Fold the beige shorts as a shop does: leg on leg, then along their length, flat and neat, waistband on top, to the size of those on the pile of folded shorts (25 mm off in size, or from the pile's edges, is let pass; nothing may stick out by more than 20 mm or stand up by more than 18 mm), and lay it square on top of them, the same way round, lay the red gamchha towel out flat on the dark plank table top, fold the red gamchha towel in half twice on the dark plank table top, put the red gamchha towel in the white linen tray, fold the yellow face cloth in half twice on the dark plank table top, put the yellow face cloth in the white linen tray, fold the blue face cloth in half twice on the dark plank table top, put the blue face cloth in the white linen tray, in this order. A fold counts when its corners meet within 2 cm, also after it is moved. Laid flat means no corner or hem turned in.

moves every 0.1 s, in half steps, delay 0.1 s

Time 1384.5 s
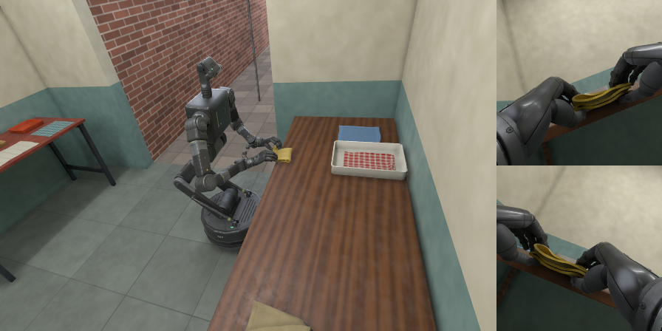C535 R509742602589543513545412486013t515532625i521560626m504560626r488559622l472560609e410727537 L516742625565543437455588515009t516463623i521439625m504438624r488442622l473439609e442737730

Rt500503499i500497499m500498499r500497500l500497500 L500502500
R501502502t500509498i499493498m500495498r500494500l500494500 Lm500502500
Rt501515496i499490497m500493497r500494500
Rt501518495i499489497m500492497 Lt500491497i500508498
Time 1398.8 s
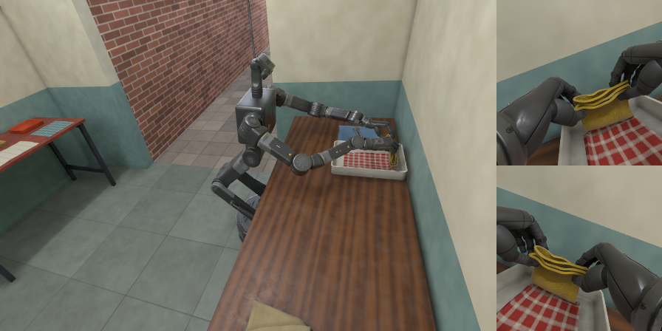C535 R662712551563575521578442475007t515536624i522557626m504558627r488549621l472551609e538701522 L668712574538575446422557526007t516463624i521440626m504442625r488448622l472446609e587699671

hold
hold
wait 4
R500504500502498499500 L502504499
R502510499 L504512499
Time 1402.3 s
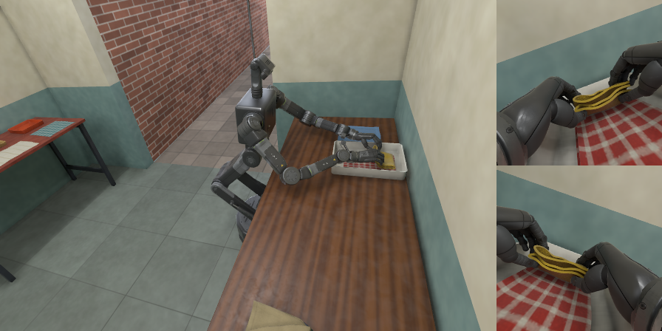C535 R649732556567571521574437476015t515532625i521562625m504561626r488561621l472561609e524720526 L655731579543571444426563524013t515467624i521438626m504439625r488440621l472439609e574718678

Ri500503499m500503499 Lt500505500i500497500
Rt500496500i500503500m500503501r500504500l500504500 Li500497500m500498500r500497500l500497500
Rt500498500r500503500l500503500 Lm500497500r500497500l500497500
Rt500496501i500504501m500504501r500505500l500505500 Lt500501500i500498500m500496500r500497500l500497500
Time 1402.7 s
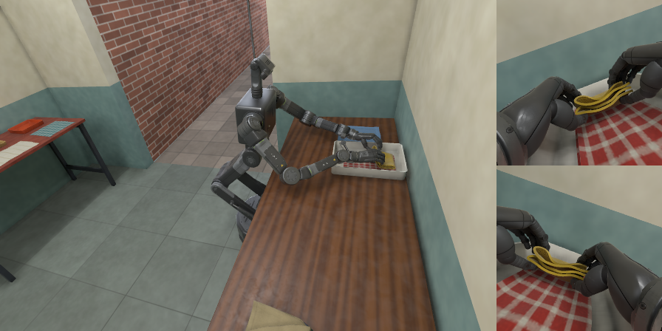C535 R649732556567571521574437476023t515527624i521565625m504566624r488565621l473567609e524720526 L655731579543571444427563524022t515473624i521435625m504436625r488435622l473433609e574718678

Lt500503500i500496500m500496500r500496500l500496500
Rt500498500 Li500497500
hold
R496498501t500499500i500502500m500502500r500501500l500501500 Lt500503500i500498500m500497500r500498500l500497500
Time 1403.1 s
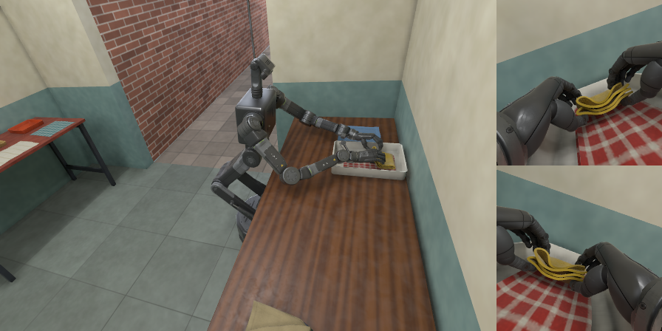C535 R649732556567571521574437476031t515524625i521569625m504569625r488570621l472572609e524720526 L655732579543571444427563524029t515475624i521431625m504431625r488430622l473428609e574718678

R494498502t500498500i500503500m500503500r500503500l500503500 L496498501t500503500i500497500r500497500l500497500
R494496502r500502500 L492498502
R492496502t500497500i500503500m500503500r500503500l500503500 L490496503t500503500i500497500m500497500r500497500l500498500
R492496502 L492496502m500498500l500498500
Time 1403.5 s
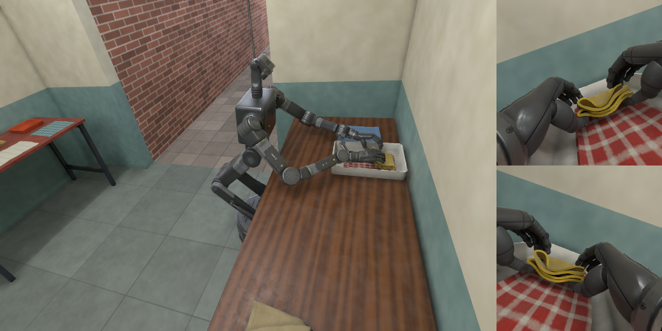C535 R648731556567571521574437476036t515522624i521572625m504572626r488572622l472575609e524721526 L655732579543571444427563524035t515478624i521428625m504428625r488427622l473425609e574718678

Rm500501500 L494496502
hold
hold
R496498501
hold
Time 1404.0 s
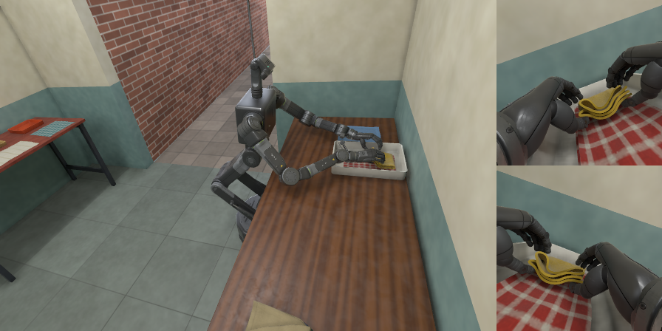C535 R647731556567571521574437476039t514520624i521574626m504574626r488574622l472576609e523721525 L654731579543571444427563524039t514480624i521426625m504426625r488425622l473424609e573718679

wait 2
Rt501499500i500501500m500501500r500501500l500501500 Lt501501500i500499500m500499500r500499500l500499500
Rt501498500i500502500m500502500r500502500l500502500 L498498501t501503500i500497500m500497500r500497500l500497500
R497496499500502500500t500497500i500503500m500503500r500503500l500503500
R495496497t500498500i500502500m500502500r500502500 L497498503501498502500i500498500m500497500r500498500l500498500
R491496499t500497500i500503500m500503500r500503500l500503500 L494496506t500503500i500498500m500497500r500497500l500497500
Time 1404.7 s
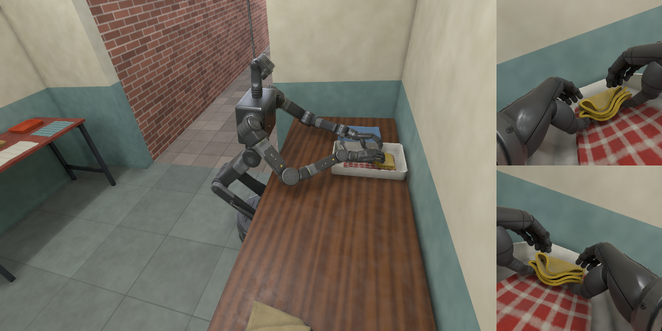C535 R647731556567571520574437476043t515518624i521576626m504576626r488576622l472578609e523721525 L654731579543571444427563524043t515482624i521424625m504424625r488423622l473421609e573718679

R489498497i500502500m500502500r500502500 L492496509i500498500
R486496496t500496500i500504500m500504500r500504500l500504500e494494487 L490498509t500504500i500496500m500497500r500496500l500496500
R484496495t500498500i500502500m500502500r500502500l500502500e491496484 L489496512i500497500r500498500l500498500
R476494497t500496500i500504500m500504500r500504500l500504500e484500484 L482494514t500504500i500496500m500496500r500497500l500497500
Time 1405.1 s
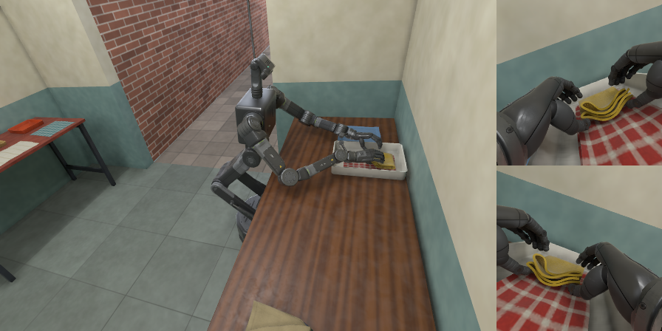C535 R645731556567571520574437475049t515515625i521579626m504579626r488579622l472582609e521722524 L653731581543572445426563524049t515486624i521421625m504421625r488420622l473418610e573719680

R469496502t500498500i500502500m500502500r500502500l500502500e479506488 L476494518t500502500i500498500m500498500
R469488502t500497500i500503500m500503500r500503500l500503500e480502485 L474490517t500502500i500498500m500497500r500497500l500498500
R471484501501500502500e484500484 L476484516501500502500
R475480502501500504500e490494482 L478480511501500504500m500499500r500499500
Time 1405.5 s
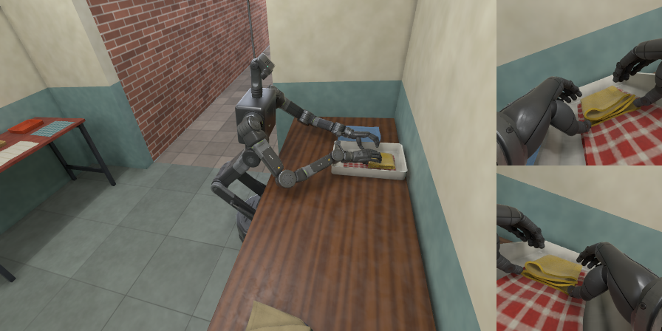C535 R640730555567571520574437475056t515512625i521582626m504583626r487583622l472585609e518722521 L649730584543571445426563524056t515489624i521418625m504417625r488417622l473414609e571719684

R477478501502500506500e494490483 L482478510501500504500t500501500
R482474502 L484476507501500504500
R484474501501500504500 L484474509502500506500
R486470502502500506500 L486470509e516476518
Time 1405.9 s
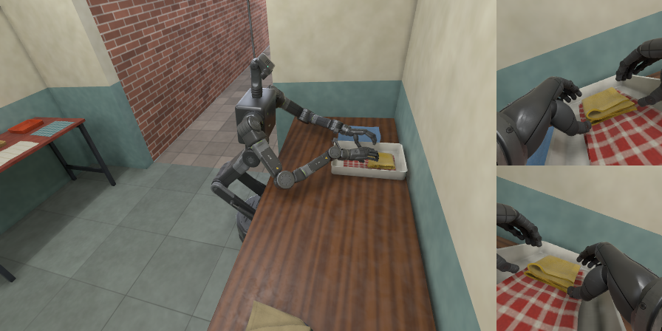C535 R636726555565573521576440475058t515510625i521584626m504584626r487584622l472587609e516721518 L645727586541573445424561524058t515490624i521417625m504416625r488416622l473414609e572718688

R488468502 L490468508501502504500e518474515
R492472501499498504500 L493472504501502504500
R494478500 L494478502501500504500
R496486499501500502500 L496486501
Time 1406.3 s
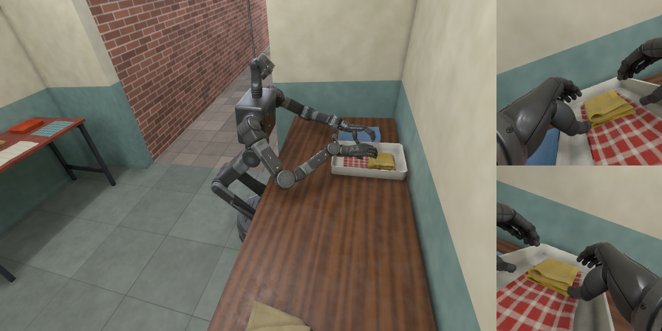C535 R634721556563575521577442475058t515510625i521584626m504584626r487584622l472587609e517718515 L643721587538575446423558525058t515490624i521417625m504416625r488416622l473414609e574713691

hold
R498496501
hold
hold
R496490501499500504500l500499500 L496488512503500503500
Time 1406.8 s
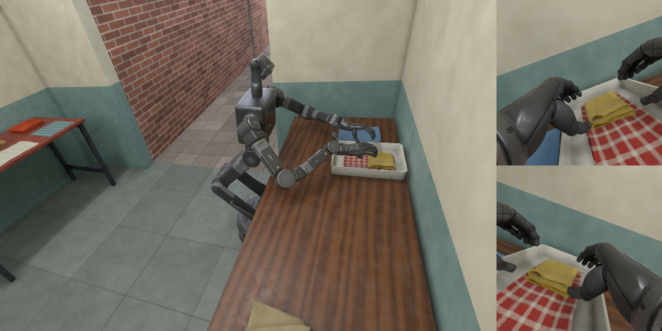C535 R634720556562575521578443475058t515510625i521584626m504584626r487584622l472587609e517717514 L643720587538575446422557525058t515490624i521417625m504416625r488416622l473414609e575713691

R490482503497502511500t500501500r500499500l500498500 L492478526509500508500t500499500i500501500r500501500l500501500
R485472505495502518500i500499500m500499500 L486464542514498512500m500501500
R479470507493502523500t500502500i500498500m500498500r500498500l500499500 L482460554518498515500t500498500i500502500m500502500r500502500l500501500
R479468507494502525500t500504500 L480462561520496517500t500495500i500502500m500501500l500501500
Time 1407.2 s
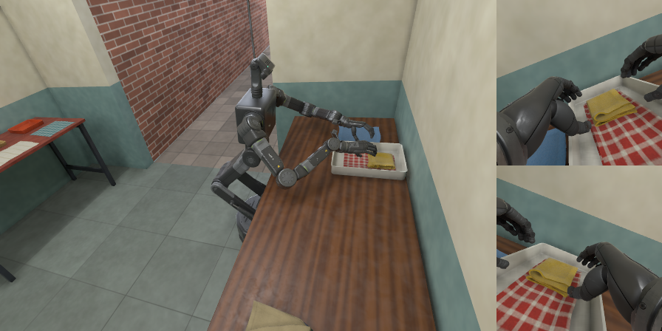C535 R632718556557580520581448475058t515511625i521584626m504584626r487583622l472585609e519714513 L642717592535579450419552527057t515489624i521418625m504416625r488416622l473415609e577708695

R479470507494504525500t500502500i500498500m500498500r500498500l500498500 L481470563520496517500t500498500m500502500r500502500
R479476507494504525500t500502500 L480480561520498517500t500497500i500502500l499502500
R481480506494502525500t501507499i500496499m500497499r500498500 L482490561521498518500t500493500i500505500m500503500r500502500l499502500
R480484504494502525500t500501500i500499500m500499500 L482498561523496518500t500499500i500501500m500501500
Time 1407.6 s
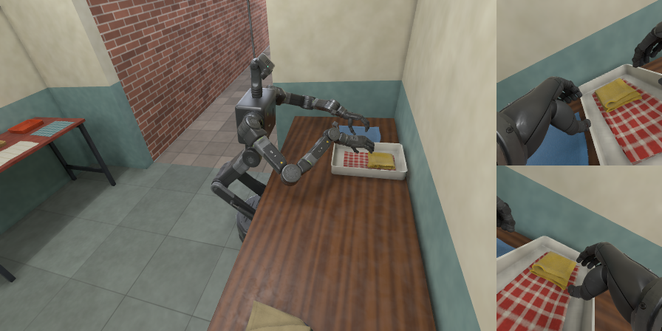C535 R628713557543589515589461474053t515514625i521581626m504581626r488581622l472583609e525707512 L638711604526589462414539531052t515486624i521420625m504419625r488418622l473416610e579699703

R482486504494504525500t500506500i500496500m500497500r500498500l500499500 L482504561523496520500t500495500i500503500m500502500r500502500l500501500e502462531
R482486504494504525500t500498500i500499500m500499500r500499500 L483508563523496520500t500502500i500499500
R482486504494502525500i500499500m500498500r500498500l500498500 L483508564523496520500i499500500m500502500r500502500l500501500
R482488504493502523500r500499500 L483514563521498518500l500502500
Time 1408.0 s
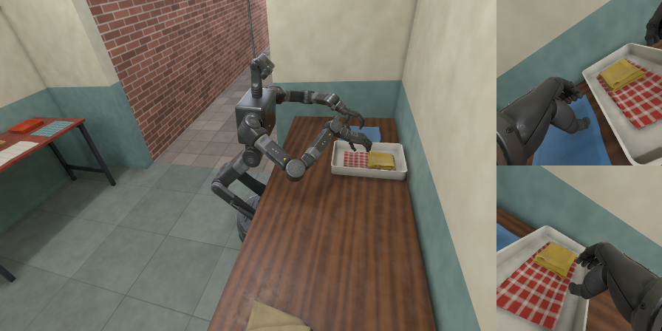C535 R624710558527596510593476474045t515518624i521578625m504579625r488579622l472582609e531702513 L634713617515596477409523534045t515482624i521423625m504421625r488420622l472418610e579691710

R482490504495502523500t500501500m501500500r500499500e526468508 L484516560521498518500t500501500
R484490503495504523500t500501500i500499500m500499500 L484520560520498517500t500499500i500501500m500501500r500501500
R484492503495504523500t500500501i501500500r500499500l501499500 L485520557520496515500t500499500i501500500r500501500l500501500
R483494506494502521500t500504500i500498500m500498500 L485524556517496513500t500495500i501502500m500501500
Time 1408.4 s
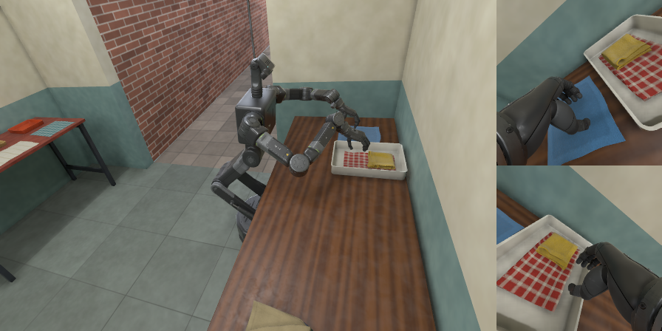C535 R620709558512599506596490473046t515517624i521578625m504578625r488578622l472580609e536696514 L631716630503600491406506534047t515484624i520422625m504422625r488422622l472420609e577687715

R483492506495502518500t500501500m500499500r500499500l500499500 L486526553515498514500t500499500m500501500r500501500
R483492506495502518500r500499500l500499500 L488532552514498512500t500496500i500502500m500502500l500501500
R485494505495502518500 L487540551514498510500t500501500i499500500m500501500
R485496505495502518500 L488548548511498509500
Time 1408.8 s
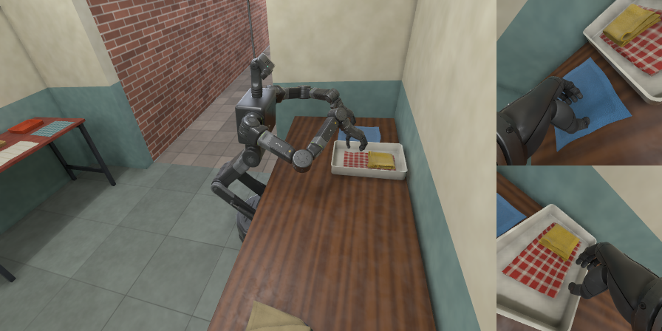C535 R617708560498600503596502471043t515518624i521576625m504576625r488577622l472579609e540692517 L628722642494600502406494532042t515481624i521424625m504424625r488423622l472421609e574686719

R485494505495502516500r500499500 L489552544509500508500r500501500
R486494502496502514500 L489548537506500506500
R488496502499502509500 L492536526505500503500i501500500
L494518515
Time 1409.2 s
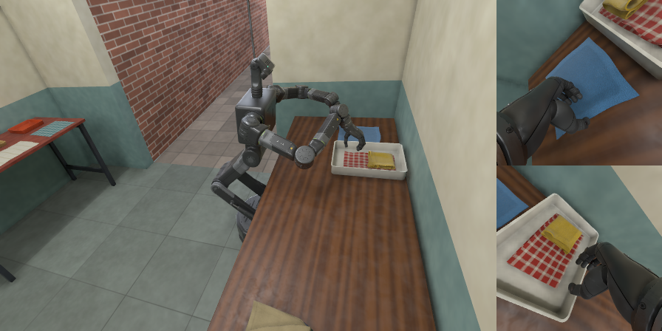C535 R614707561487599499595512470044t515517624i521576625m504576625r488576622l473579609e543689520 L626732651488599508406487531043t515482624i520424625m504424625r488424622l472421609e570686724

L497504503
hold
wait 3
L499496496
hold
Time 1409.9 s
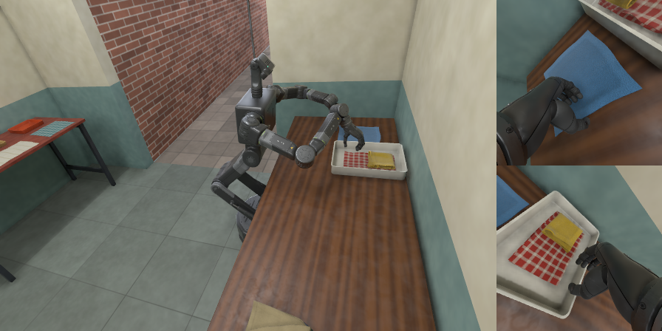C535 R613707561485599500594514469044t515517624i521576625m504576625r488576622l473579609e543689520 L626735653488599509406486531043t515482624i521424625m504424625r488424622l472421609e569687725

hold
hold
R509498501t500498500i500502500m500502500r500502500l500502500
R523498505t500497500i500503500m500503500r500503500l500503500
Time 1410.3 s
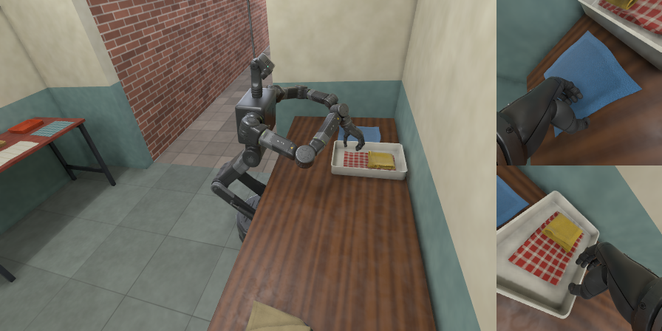C535 R613707561485599500594514469044t515517624i521576625m504576625r488576622l473579609e543689520 L626735653488599509406486531043t515482624i521424625m504424625r488424622l472421609e569687725

R539500508501500497500t500495500i500505500m500505500r500505500l500505500
R547504510t500498500i500502500m500502500r500503500l500502500
R554506510503500497500t500494500i500506500m500506500r500506500l501503500
R554506510503500495500t500498500i500502500m500502500r500502500l500502500
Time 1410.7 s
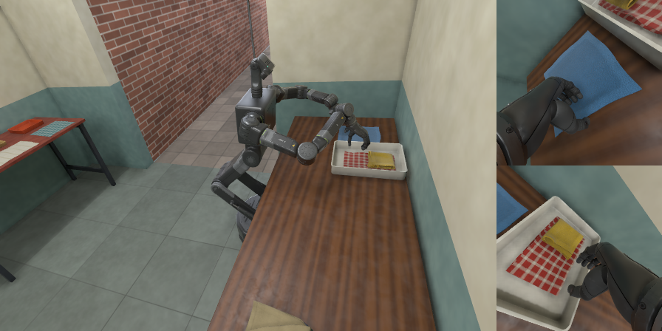C535 R621708563486599500594514469052t515514624i521580625m504581625r488581622l472583609e546687524 L626735653488599509406486531043t515482624i521424625m504424625r488424622l472421609e569687725

R553510508503500495500t500493500i500507500m500506500r500507500l500507499
R551512509t500498500i500502500m500502500r500502500l500503500
R551512507503500497500t500493500i500507500m500506500r500506500l500506499
R551514507503500495500t500497500i500502500m500502500r500502500l500501500
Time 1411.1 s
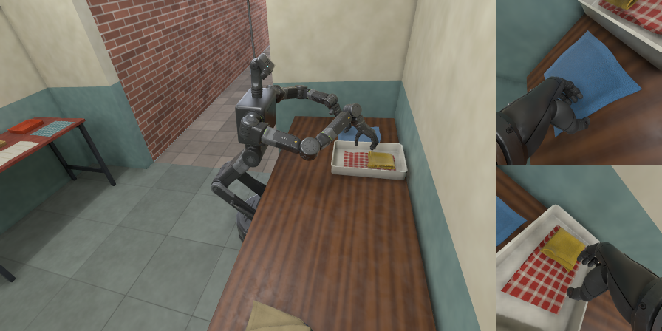C535 R633710565487599502594512470063t515508625i521586625m504586625r488587622l472589609e550685531 L626735653488599509406486531043t515482624i521424625m504424625r488424622l472421609e569687725

R551516507503502495500t500493500i500507500m500507500r500507500l500505498
R549518507503502495500t500497500i500502500m500503500r500503500l500502499
R551522507503500495500t500493500i500507500m500507500r500507500l500506498
R551526507503500495500t500497500i500503500m500503500r500503500l500502499
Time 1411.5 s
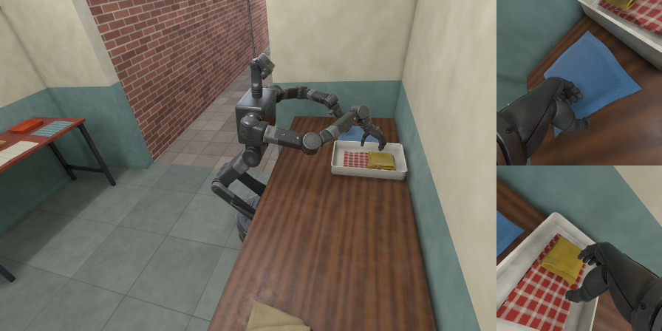C535 R643714566490599504595511469075t515502625i521592626m504592625r487592622l472594607e554683539 L626735653488599509406486531043t515482624i521424625m504424625r488424622l472421609e569687724

R547532508t500493500i500507500m500507500r500507500l500506498e517476547
R542534505t500497500i500503500m500503500r500503500l500503499e516470548
R536538501501500497500t500494500i500504500m500506500r500506500l500504498e511470547
R527538500i500503500l500503499e510480549
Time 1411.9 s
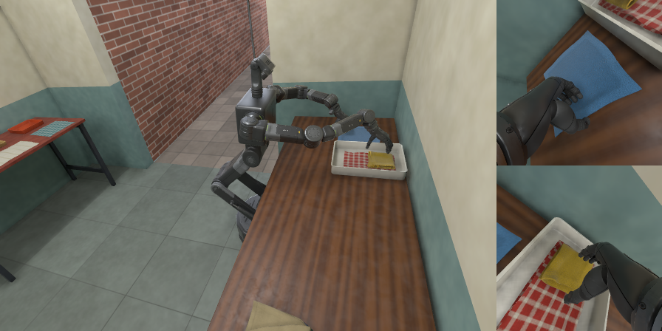C535 R653721568491599505595510470088t515495625i521599626m504598626r487599622l472599605e558679548 L626735653488599509406486531043t515482624i521424625m504424625r488424622l472421609e569687725

R518536498i500503500e506488544
R510530497e505494534 Le499496498
Re500494519
R497504499
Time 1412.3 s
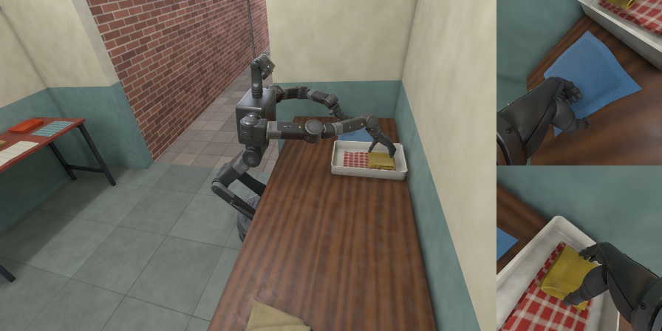C535 R657728568492599505595510470095t515492624i521602625m504602626r487603622l472602604e559676556 L626735653488599509406486531043t515482624i521424625m504424625r488424622l472421609e569687725

hold
hold
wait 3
R495496497
hold
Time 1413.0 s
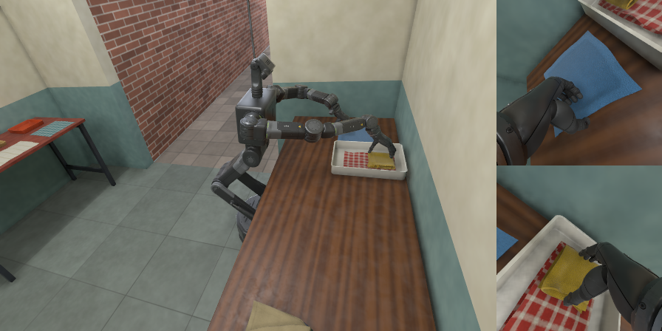C535 R657729568492600505595509470095t515492624i521602625m504602626r487603622l472602604e559675557 L626735653488599509406486531043t515482624i521424625m504424625r488424622l472421609e569686725

hold
R495498497
hold
hold
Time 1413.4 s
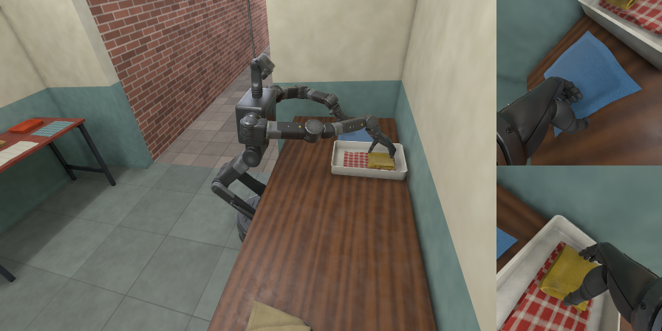C535 R657729568492600505595509470095t515492624i521602625m504602626r487603622l472602604e559675556 L626735653488599509406486531043t515482624i521424625m504424625r488424622l472421609e569686725

hold
R496500499
R497504499501500497500
R497506499
R497508499
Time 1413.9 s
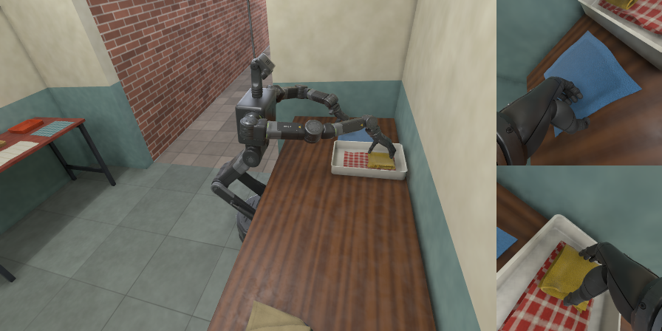C535 R656729567492600506595509470095t515492624i521602625m504602626r487603622l472602604e559676556 L626735653488599509406486531043t515482624i521424625m504424625r488424622l472421609e569686725

R496508499e500496506
R496510499e501496504
R497506499e500496506
R497508499501502497500e501500504
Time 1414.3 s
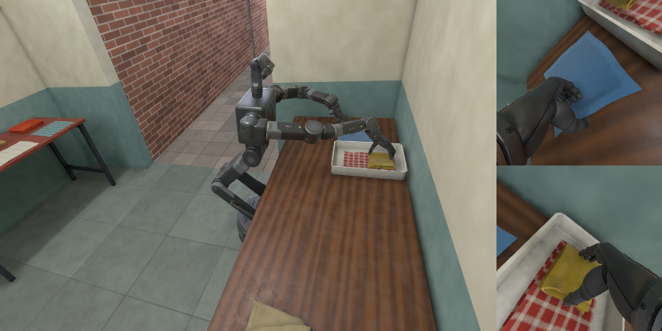C535 R657731567493600506595509470095t515492624i521602625m504602626r487603622l472602604e559676556 L626735653488599509406486531043t515482624i521424625m504424625r488424622l472421609e569686725

R498504501e499500504
R497502497e499502504
Re502502506
hold
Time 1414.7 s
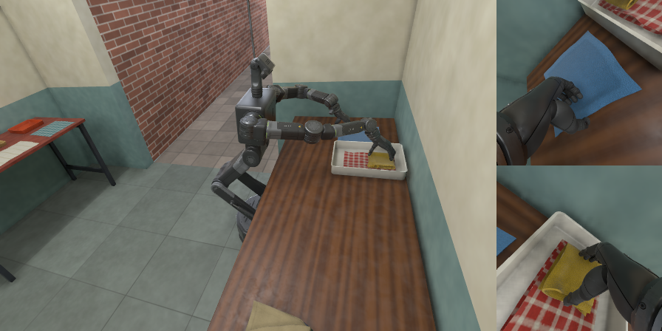C535 R657733567494600506595508469095t515492624i521602625m504602626r487603622l472602604e559676556 L626735653488599509406486531043t515482624i521424625m504424625r488424622l472421609e569686725

hold
hold
hold
R496500499
R496502499500498500500
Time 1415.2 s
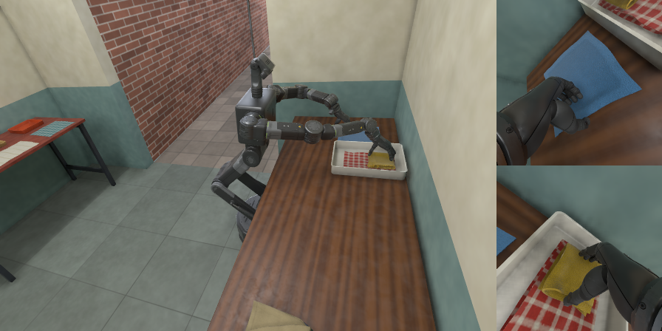C535 R657733567494600506595508469095t515492624i521602625m504602626r487603622l472602604e559676556 L626735653488599509406486531043t515482624i521424625m504424625r488424622l472421609e569686725

R496502499499498503500
R496502499
hold
R494500500
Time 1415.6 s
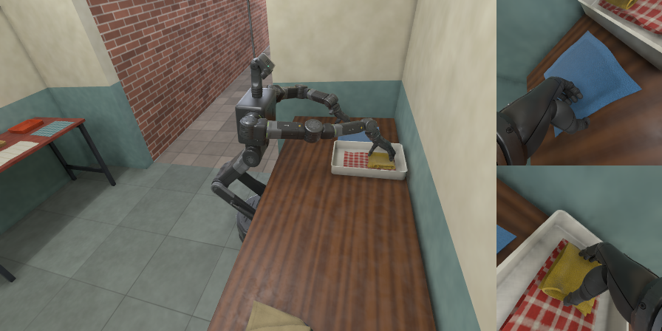C535 R657734567492600506595509470096t515492624i521602625m504602625r487603622l472602604e559676558 L626735653488599509406486531043t515482624i521424625m504424625r488424622l472421609e569686725

R492498501
R490498501
R489498499
R489498499e498500480
